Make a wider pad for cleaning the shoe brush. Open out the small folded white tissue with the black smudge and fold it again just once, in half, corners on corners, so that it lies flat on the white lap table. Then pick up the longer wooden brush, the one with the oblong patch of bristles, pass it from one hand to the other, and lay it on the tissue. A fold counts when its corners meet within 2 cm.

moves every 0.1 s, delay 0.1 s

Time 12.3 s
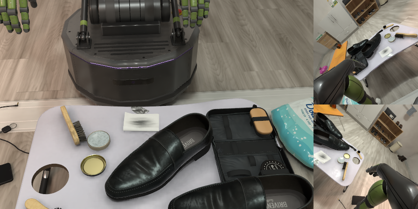C542 R429595431499600500507500400096t515488623i521606624m504606625r487607622l472604602e396591507 L524607459500600499492501600096t515512623i521394624m504394625r487393622l472396602e547597544

hold
R500503500 L500503500
R500510500e500509501 L500510500e500509501
R500517499e500518499 L501517499e500518499
R501519499e500521497 L501519499e500522497
R501514499e500516498 L500514499e500517498
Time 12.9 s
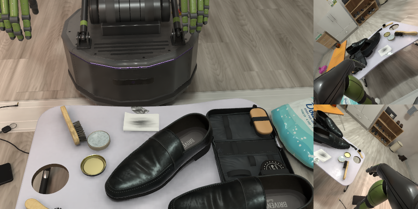C542 R429601431499600500507500400096t515488623i521606624m504606625r487607622l472604602e396595508 L524612459500600499492501600096t515512623i521394624m504394625r487393622l472396602e547601545

R500506500e500508499 L500507500e499509499
R500501500 L500501500e499502500
hold
hold
hold
Rm500499500
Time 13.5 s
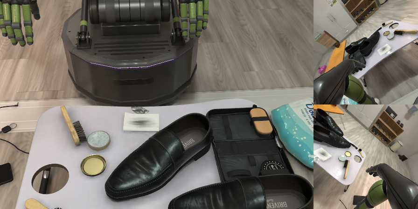C542 R429604431499600500507500400096t515488623i521606624m504606625r487607622l472604602e396599507 L523615459500600499492501600096t515512623i521394624m504394625r487393622l472396602e547605544

Ri498500500m500488501r500494501l500499500
Ri496500500m500457488r500467498l502482507
Ri495500500m502442464r502439474l505451500
Rm502457455r502446453l507438474
Ri498500500m502481466r504471452l505458454
Rr502493474
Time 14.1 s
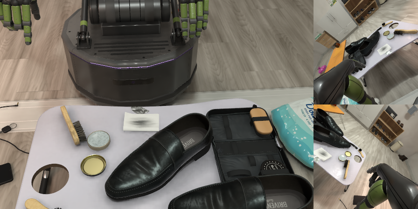C542 R429604432499600500507500400073t515488623i516605624m505548592r489546596l475553601e396599507 L524615459500600499492501600096t515512623i521394624m504394625r487393622l472396602e547605544

Rm500498493r500499492l501500481
Rm500500496r500500495l501501493
R505503498499497501500t500510501i500490501 L500501498499500500500t500490501i500510501m500511500r500511500l500508504
R514509495497491503500t500512501i500489501 L500505495497501500500t500489501i500512501m500512500r500512500l500509505e509498502
R521514492495487505500t500514501i500487501 L499508491495502500500t500486501i500513500m500512500r500512500e514497504
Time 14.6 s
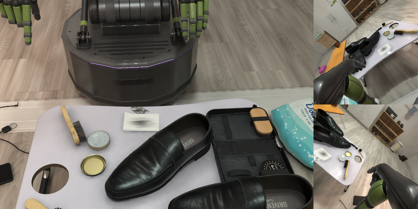C542 R430604431499600500509500400068t515490624i515602625m506543575r490540567l479540560e396599507 L524615458500600498492502600096t515510624i521397625m504396625r487396622l472397603e547605544

R524515491493485506500t500512500i500487500l500499500 L498510489494503501500t500488500i500511500m500512500r500512500l501507503
R525516491493484506500t500513500i500487500 L498511488493503501500t500488500i500512500m500512500r500512500l501509503
R525517491493484505500t500513500i500488500 L499512487493503501500t500488500i500512500m500512500r500512500l501510502
R525516491493484505500t500512500i500488500 L499513486492503501500t500489500i500512500m500512500r500512500l500513501
R525516492493485506500t500510500i500488500 L499513486492503501500t500490500i500512500m500512500r500512500l500511500
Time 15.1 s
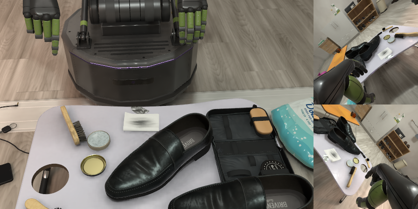C542 R444614426490598485539491409033t515514624i515579625m506543575r490540567l479539560e397599507 L523621451498599486498514599053t515487625i521420625m504419625r488419622l473415610e553603548

R524516491493485506500t500509500i500489500 L498513486492503500500t500491500i500512500m500512500r500512500l500510500
R524516491493484505500t500509500i500495500 L498513486491503500500t500491500i500512500m500512500r500512500l500510500
R524516491493484505500t500503500i499496500 L498513486491503501500t500490500i500512500m500512500r500512500l500510500
R524517491493484505500t500504500 L499513486492503501500t500489500i500506500m500506500r500506500l500511500
R524517491493484505500t500505499i500494499m500500499r500501499 L499513486492503500500t500489500i500505500m500506500r500506500l500505500
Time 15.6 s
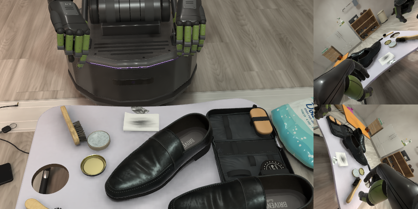C542 R456621421486595471563486424015t515525625i515568625m506543575r490540567l479539560e398599505 L522628444497596472503528596022t515474625i521438626m504436626r487436622l473431610e554603549

R524516491493484505500t500502500i500499500 L499513486492503500500t500494498i500505499m500503499l500506500
R524516491493484505500 L498513486492503501500t500497500i500502500m500503500
R524516491493484505500m500500501 L498513486492503501500t501493498i500504499m500502499
R524516492493484505500 L498513486492503501500t500500501i500499500m500501500
R524517492493485505500 L499513486492503501500
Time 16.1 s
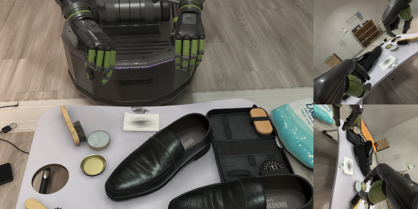C542 R469630416487588455584486448012t515528624i515566625m506543574r490540566l479539560e399598499 L521635436494591458508542590005t515463624i521444625m504442625r487442622l472440610e554603548

R523517491493485505500 L499513486492503500500t499502501
R523517491494484506500 L498513487492503500500
R522517493494484506500 L498512487492503501500
R522518495493484505500 L499511488493503501500
R521519497493485505500 L499510490494502500500
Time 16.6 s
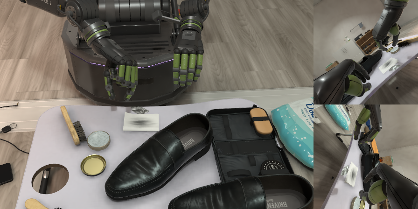C542 R482640411493581441597491477012t515527625i515566626m506543575r490540566l479539560e404595489 L520642428490583446512555582006t515463625i521443625m504443625r487442622l472440610e551604545

R519519499494486505500 L499508491495502500500
R514515500496489504500 L499505494
R507507500498494502500 L500502497499500500500
L500500499499500500500
L500500500
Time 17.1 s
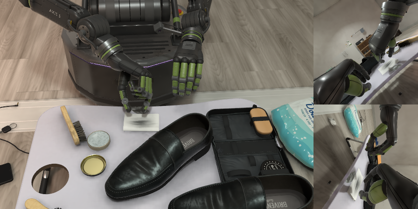C542 R491648410501574433600498499012t515527625i515566626m506543575r490540566l479539560e408592482 L519645423489579440514561578006t515463625i521443625m504443625r487442622l472440610e548605542

hold
R500504501
R502513502500499499500
R503516502500498500500
R501509500
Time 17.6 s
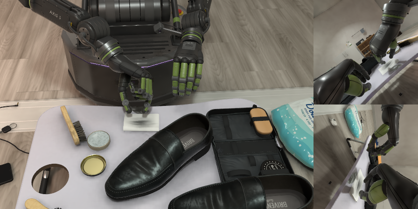C542 R491651410502575433600498500012t515527625i515566626m506543575r490540566l479539560e408592482 L519645423488579440515562577006t515463625i521443625m504443625r487442622l472440610e548605542

hold
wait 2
R500500500
R500501500
R500503500
R501503500
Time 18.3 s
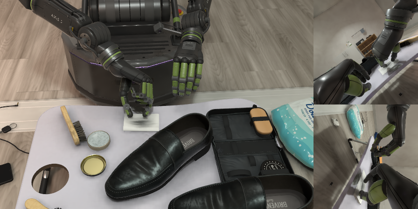C542 R492653410502574433600498501012t515527625i515566626m506543575r490540566l479539560e409592481 L519645423488579440515562577006t515463625i521443625m504443625r487442622l472440610e548605542

R501503500
R500503500
R499503500
R500499500
Rt501500500
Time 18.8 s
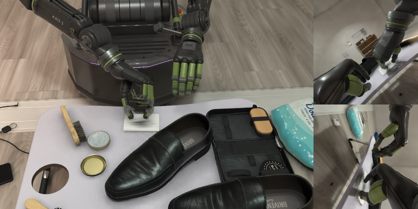C542 R492655410502574433600498501012t514528624i515566626m506543575r490540566l479539560e410593481 L519645423488579440515562577006t515463625i521443625m504443625r487442622l472440610e548605542

hold
hold
R499500500
hold
Rt500502500i500498500
Rt501507498i501493498m500500498r500500499l500500499
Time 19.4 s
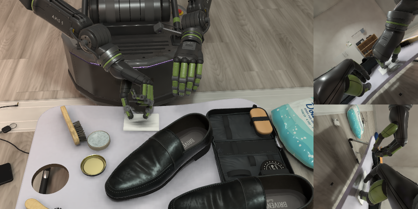C542 R492655410502574433600498501012t515528624i515566626m506543575r490540566l479539560e410593481 L519645423488579440515562577006t515463625i521443625m504443625r487442622l472440610e548605542

Rt501512497i501488497m500500497r500500497l501500497
Rt501516495i502485495m500500497
Rt499495502i499504502m500500499r500500499l501500500
Rt499495502i499505502m500500502r500500502l500500502
R500500500t500492503i499507503m500500503r500500503
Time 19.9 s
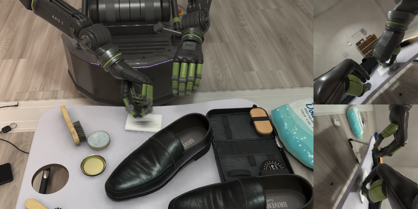C542 R492655410502574433600498501000t516539622i517554623m506543571r490540563l479539557e410593481 L519645423488579440515562577006t515463625i521443625m504443625r487442622l472440610e548605542

Rt500502500i500499500
R500500500t501509497i501491497m500500498r500500498l500501499
Rt501513496i502488496m500500497l501500497
Rt501506498i501494498m500500497r500500497l501500497
R500500500i500499500m500500497r500500497l501500497
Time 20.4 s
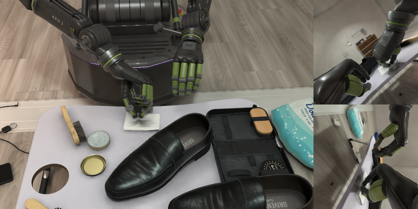C542 R492655410502574433600498501000t516540622i517553623m506543572r490540564l479539558e410593481 L519645423488579440515562577006t515463625i521443625m504443625r487442622l472440610e548605542

Rt500500501m500500497r500500497
R500501500i500500501m500500497r500500497l500500498
Rt500499501i500501501m500500497r500500497l500500498
Rt500495502i499505502r499501498l500501499
Rt500499501i499502501m500500501r499501501l500501501
Rt500503499i500499500m500500501
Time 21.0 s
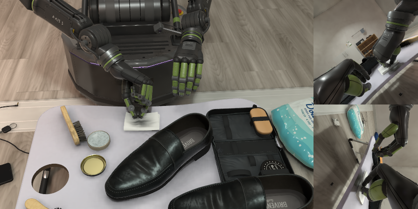C542 R492655410502574433600498501000t515538624i517554624m506543567r490540559l479540553e410593481 L519645423488579440515562577006t515463625i521443625m504443625r487442622l472440610e548605542

R499500500t501507498i501495498r500501501
Rt502512496i502489496m500501498r500501499l500500499
Rt501512495i502488495m500500497r500501497l500501498
Rt501506498i501494498m500500497
Rt501502499i501497499m500501497r500501497l500501498
hold
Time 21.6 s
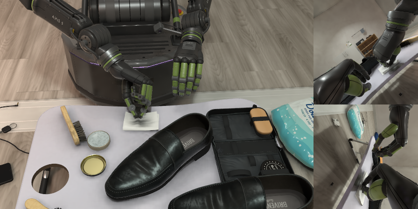C542 R492655410502574433600498501000t515542623i517552624m506544565r490542558l478541553e410593481 L519645423488579440515562577006t515463625i521443625m504443625r487442622l472440610e548605542

Rt501503499
R500499499502500500500t501506498i501494498
R500495498506500499500t501508497i501493497
R500490497509500499500r500501499l500500499
R500487495510499500500t500504499i500497499
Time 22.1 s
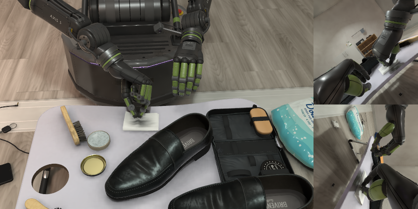C542 R492654410503578438600497501000t515541623i517552624m506545563r490542556l478542552e409591479 L519645423488579440515562577006t515463625i521443625m504443625r487442622l472440610e548605542

R500488495510499500500t501505498i501495498
R500493497506500500500t500500502i500500502m500499511r500497510l501497509
hold
Rt500502501i500498500
Rt500501499
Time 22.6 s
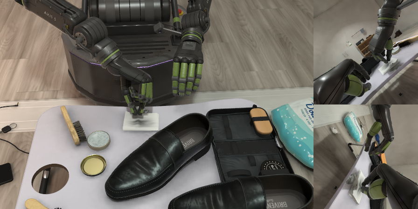C542 R492650409503584447600497501000t515540625i517553626m507544573r490540565l479539559e408585472 L519645423488579440515562577006t515463625i521443625m504443625r487442622l472440610e548605542

Rt500498500i499501500
Rt500493500i498508500
Rt500489500i498513500
hold
hold
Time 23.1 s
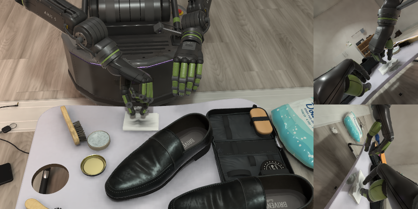C542 R492650409503584447600497501006t515532625i515562626m506544574r490540566l479539560e408585472 L519645423488579440515562577006t515463625i521443625m504443625r487442622l472440610e548605542

hold
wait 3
R500500500
R500502501496500500500
R500505502491500500500
R500507503489500500500
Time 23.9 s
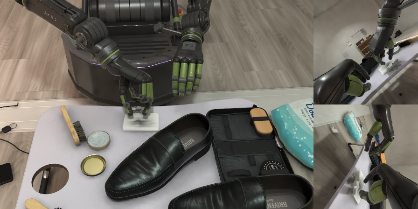C542 R492651409503582443600497501011t515529624i515565626m507544574r490540566l479539560e408587475 L519645423488579440515562577006t515463625i521443625m504443625r487442622l472440610e548605542

R500507503489501500500
R500504502493501500500
R500501501497500500500
hold
hold
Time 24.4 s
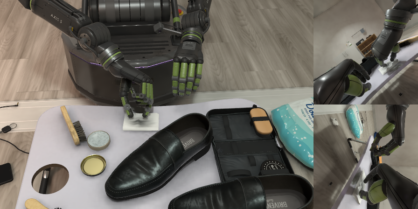C542 R492653410503574433600497501011t515529624i515565626m507544574r490540566l479539560e409592481 L519645423488579440515562577006t515463625i521443625m504443625r487442622l472440610e548605542

R500501500
R500502500
R500503500
R500503500
hold
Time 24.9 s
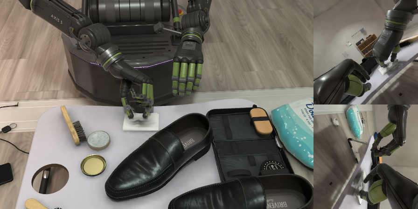C542 R492654410503574433600498501011t515529624i515565626m507544574r490540566l479539560e409592481 L519645423488579440515562577006t515463625i521443625m504443625r487442622l472440610e548605542

hold
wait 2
R500501500500500501500
R500502500
R500501500500500501500
R500501500
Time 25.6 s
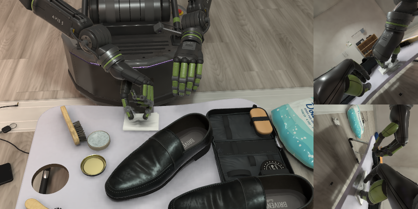C542 R492655410502574433600499501011t514529624i515565626m507544574r490540566l479539560e410592481 L519645423488579440515562577006t515463625i521443625m504443625r487442622l472440610e548605542

hold
R500500500t501500500
hold
Rt502499500
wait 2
Rt501501500i500498499
Rt501502500
Rt501501500
Rt502506499i501495499m500499499r500500499l500501499
Rt501508498i501493498m500500497r500500497l501500497
Ri501494499l501500497
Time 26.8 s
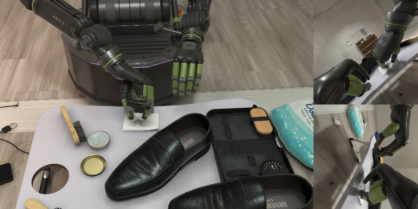C542 R492655410502574433600499501009t514529624i515562625m507544574r490540566l478539560e410592481 L519645423488579440515562577006t515463625i521443625m504443625r487442622l472440610e548605542

Rm500500497r500500497l501501497
Rm500500497r500500497l501500497
Rt500502500i500498500m500500497l500500498
Rm500500497r500500497l500500498
Ri500498500m500500497l500501498
Rt500501500m500500497r500501498
Rm500500497l500501499
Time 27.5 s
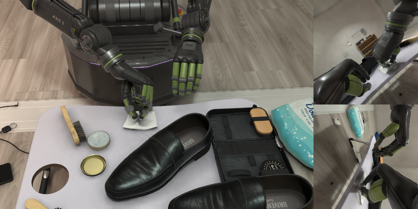C542 R492655410502574433600499501000t515538623i516555624m507544566r490541559l479540553e410592481 L519645423488579440515562577006t515463625i521443625m504443625r487442622l472440610e548605542

Rt500499501i500501501m500500499r499502500l500501500
Rm500500501l500500501
Ri500500501m500500502r500500501
R500501499t501501500r500500501
Rt500499500i499502500m500500502r500500502l500500502
Rt500496500i499506500m500498504r500500503l500500503
Rt500494501i499508501m499500503r500500504l500500503
Rm499500502l500500503
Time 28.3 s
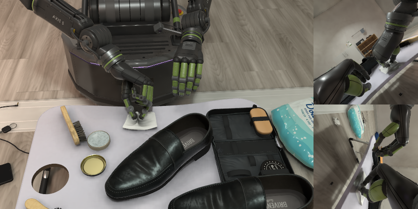C542 R492655410502574433600499501000t515535623i516557624m507543570r490541562l478540556e410592481 L519645423488579440515562577006t515463625i521443625m504443625r487442622l472440610e548605542

Ri499506501m500500502r500500502
Rt500496501i499507501m500500502r500500502
Ri499507501m500500502l501499501
Rt501494500i499507500m500500502r500499501
Rr500499501
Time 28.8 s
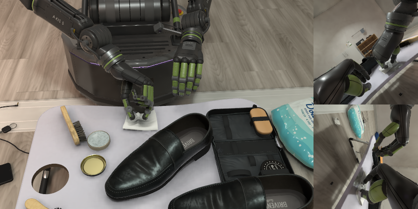C542 R492655410502574433600499501008t514531624i515564626m506544573r490541565l478540559e410592481 L519645423488579440515562577006t515463625i521443625m504443625r487442622l472440610e548605542

Rt502495500i500504500m500500501
hold
Rt502504499i501496499
Rt502512498i502489498m500500497r500500498l500500498
Rt502518495i502483495r500500497
Ri502486496m500500497l501500497
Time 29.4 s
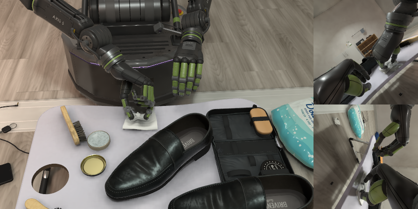C542 R492655410502574433600499501004t515534623i516562624m506544572r490540565l479539558e410592481 L519645423488579440515562577006t515463625i521443625m504443625r487442622l472440610e548605542

Rm500500498r500500498
Rt500501500i500499500m500500499r500500499l501500500
R500499500t500492502i499506502m500500502r500500502l500500502
Rt499487503i498510503m500499503
Rt499488503i498511503m500500503r500500502
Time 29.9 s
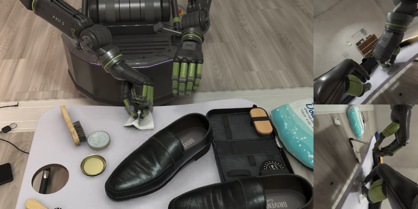C542 R492655410502574433600499501000t516539622i516557623m507544571r490540563l479539557e410592481 L519645423488579440515562577006t515463625i521443625m504443625r487442622l472440610e548605542

Ri499508502m500500502r500500502l500500502
Rt500496501i499505501
Rt501497500
Ri500502500
Rt501497501
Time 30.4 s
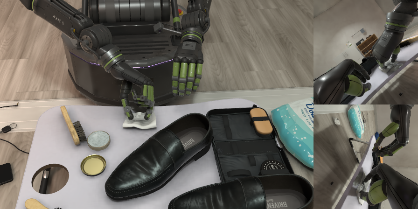C542 R492655410502574433600499501014t514527624i514569626m507543574r490540566l479539560e410592481 L519645423488579440515562577006t515463625i521443625m504443625r487442622l472440610e548605542

hold
Ri500500499
R499496500i500499499
R499491500t502499500i500498500
R500486500t501501499
R501484500t500502499
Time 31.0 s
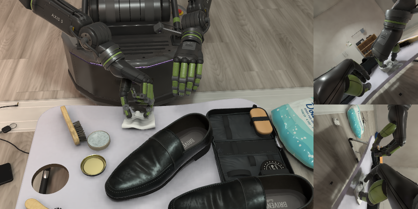C542 R492652410502574433600499501016t516525625i515568625m507543574r490540566l479539560e409592481 L519645423488579440515562577006t515463625i521443625m504443625r487442622l472440610e548605542

R500489499
R500495499
hold
hold
R494501501500500501500t500501500i500496499
R487501503t500502500
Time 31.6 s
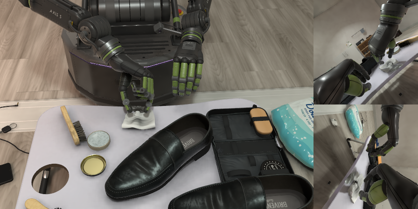C542 R492649410502574433600499501014t515527624i515567626m507543574r490540566l479539560e407591480 L519645423488579440515562577006t515463625i521443625m504443625r487442622l472440610e548605542

R484502503500500502500t500507499i501491498m500500498r500500498l500500498
R486502503501500502500t499501500i500499500m499500500r500500499l501500500
R488506502t500507498i501494498m500500499r500500499l500500499
R491510501500500501500t500501500i500501500m500500501r500500501l500500501
R495512501t501507499i501494499m500500498r500500499l500500499
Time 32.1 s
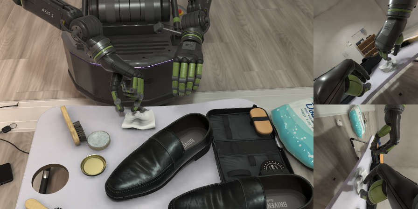C542 R484651411499575433600502501004t515533623i516559624m506543573r490540565l479539559e402590482 L519645423488579440515562577006t515463625i521443625m504443625r487442622l472440610e548605542

R499511501t501510497i501491497m500500497r500500497l501500497
R501506500t500496501i499504501m500500501r500500501l500500501
R500502500l500500502
Rr500500502l500500502
hold
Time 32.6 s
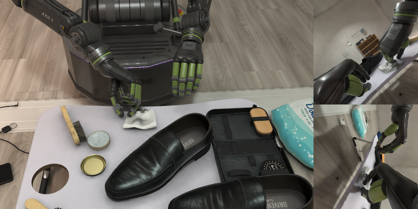C542 R484655411499574433600502501004t516533623i516560624m507543573r490540565l479539559e403591482 L519645423488579440515562577006t515463625i521443625m504443625r487442622l472440610e548605542

Rt500498501i500503501
R500496500t500498500
R500489500
R503486500500500499500
R508487500500500498500
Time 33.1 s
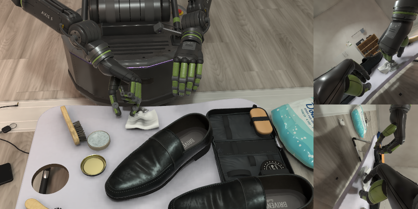C542 R484653411499574433600503501010t515529624i516565626m507543574r490540566l479539559e402591482 L519645423488579440515562577006t515463625i521443625m504443625r487442622l472440610e548605542

R514491501
R518495501500500498500
R516502501
R512508501
R508511501
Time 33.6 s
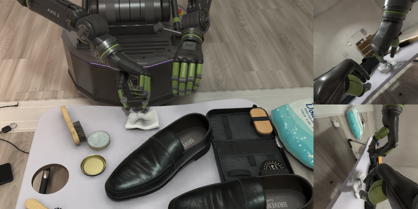C542 R491650412501575433600500501011t515528624i516565626m507543574r490540566l479539559e408592482 L519645423488579440515562577006t515463625i521443625m504443625r487442622l472440610e548605542

R504511501
R500508500
R499504500
hold
hold
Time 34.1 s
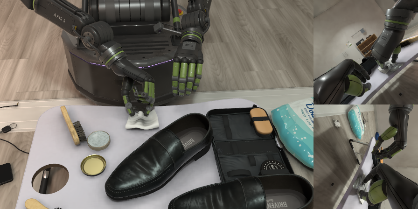C542 R493654412501575433600499501011t515528624i516565626m507543574r490540566l479539559e410593482 L519645423488579440515562577006t515463625i521443625m504443625r487442622l472440610e548605542

hold
R500501500500500499500
R500504500500500497500
R500505500
R499505500
R499504500
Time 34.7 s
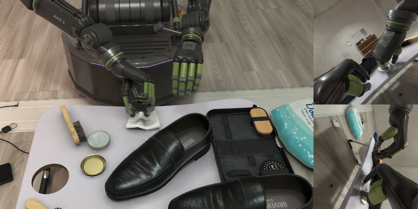C542 R493655412503574433600497501011t513528624i515564626m507543574r490540566l479539559e410593482 L519645423488579439515562577006t515463625i521443625m504443625r487442622l472440610e548605542

R499503500
Rt503500501i500501500
hold
Ri499502500
Rt504500501
hold
Rt505500500
R500500500500500500500i500499500
Rt506500500
hold
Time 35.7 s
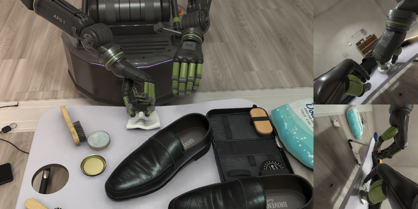C542 R493655412503574433600497501011t514528625i515565625m507543574r490540566l479539559e410593483 L519645423488579440515562577006t515463625i521443625m504443625r487442622l472440610e548605542

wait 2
R500500500
hold
Rt504500499
hold
Rt503498499i500502500
hold
Rt502495500i500504500
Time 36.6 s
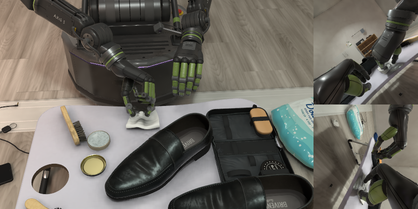C542 R493654412503574433600497501012t516528624i515566625m507543574r490540566l479539559e410593482 L519645423488579440515562577006t515463625i521443625m504443625r487442622l472440610e548605542

Rt502495501
Rt502493501i500504500
Rt502493501
Rt501491501i500504500
hold
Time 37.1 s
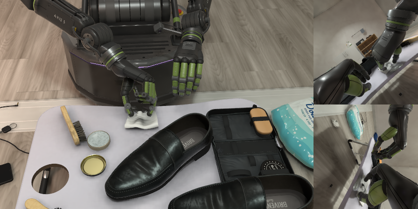C542 R493654412503574433600497501020t516522624i515571625m507543574r490540566l479539559e410593483 L519645423488579440515562577006t515463625i521443625m504443625r487442622l472440610e548605542

Rt501494501
hold
Rt502495500i500502500
Rt502496500
Rt502495500i500503500
hold
